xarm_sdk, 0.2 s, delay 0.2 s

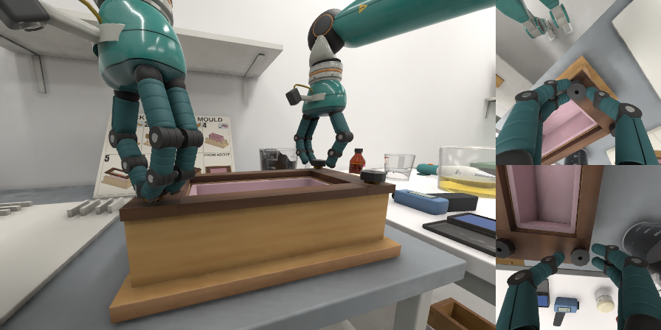R 557 -98 134, 0 1 -100, 86 51 1, 40, tips 0 -29 145, 12 28 146, -12 28 147. L 347 127 132, -1 0 -100, 40 92 -1, 21, tips 0 19 145, 12 -19 146, -12 -19 146. Base. Head 7 9. Camera 196 11 171, 98 11 -15, 12 -99 0
right.set_servo_cartesian([556.7, -97.7, 133.6, 179.7, -0.3, 120.3])
right.set_gripper_position(271)
right.move_thumb(0.0, -29.4, 145.5)
right.move_index(11.5, 27.5, 146.4)
right.move_middle(-11.5, 28.1, 147.0)
left.set_servo_cartesian([346.9, 127.5, 132.0, -179.5, -0.6, 156.6])
left.set_gripper_position(143)
left.move_thumb(0.0, 19.1, 144.8)
left.move_index(11.5, -19.4, 146.3)
left.move_middle(-11.5, -18.9, 146.2)
base.move(0.0, 0.0, 0.0)
head.move(6.7, 8.6)

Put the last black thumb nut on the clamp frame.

right.set_servo_cartesian([556.7, -97.7, 131.6, 179.7, -0.3, 120.4])
right.set_gripper_position(224)
right.move_thumb(0.0, -25.9, 145.0)
right.move_index(11.5, 25.0, 146.4)
right.move_middle(-11.5, 24.6, 146.5)
left.set_servo_cartesian([346.9, 127.6, 131.6, -179.5, -0.6, 156.6])
left.set_gripper_position(42)
left.move_thumb(0.0, 10.2, 141.8)
left.move_index(11.5, -12.5, 144.3)
left.move_middle(-11.5, -12.0, 144.2)
base.move(-0.2, 0.0, 0.0)
head.move(6.5, 8.6)
